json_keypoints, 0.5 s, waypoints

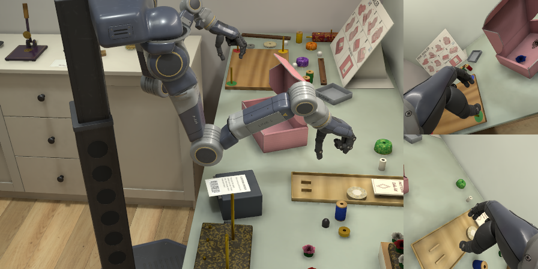R 514 -301 124, 1 1 -100, 100 10 2, 63, tips 15 8 124, 24 86 126, 6 85 125, -10 41 66, -22 39 60. L 425 316 173, 13 -4 -99, -94 30 -14, 50, tips 15 -14 124, 24 -79 125, 6 -79 126, -10 -40 66, -22 -39 60. Base. Camera -138 -1388 978, 21 82 -54, 96 -27 -4
{"right": {"points": [512.2, -301.4, 243.7, 472.8, -304.7, 123.1, 555.2, -296.6, 124.4], "thumb": [15.0, 7.8, 124.4], "index": [23.8, 85.9, 125.6], "middle": [6.5, 85.3, 124.9], "ring": [-9.7, 40.7, 65.5], "little": [-21.6, 39.2, 59.5]}, "left": {"points": [409.6, 321.0, 291.7, 392.4, 326.8, 168.0, 458.4, 305.5, 177.7], "thumb": [15.1, -14.0, 124.1], "index": [23.8, -79.1, 125.5], "middle": [6.0, -79.0, 125.7], "ring": [-10.0, -40.1, 65.8], "little": [-21.6, -39.2, 59.8]}, "base": [0.0, 0.0, 0.000]}

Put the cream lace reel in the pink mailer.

{"right": {"points": [561.8, -367.6, 199.4, 520.6, -368.7, 79.3, 603.7, -367.0, 79.5], "thumb": [15.1, 7.6, 124.3], "index": [23.7, 86.1, 125.6], "middle": [6.4, 85.5, 124.9], "ring": [-9.7, 40.7, 64.6], "little": [-20.6, 39.3, 59.4]}, "left": {"points": [410.0, 320.7, 291.7, 392.8, 326.5, 168.1, 458.5, 305.3, 177.6], "index": [24.0, -79.0, 125.0], "ring": [-10.1, -39.9, 65.7], "little": [-21.6, -39.4, 59.1]}}
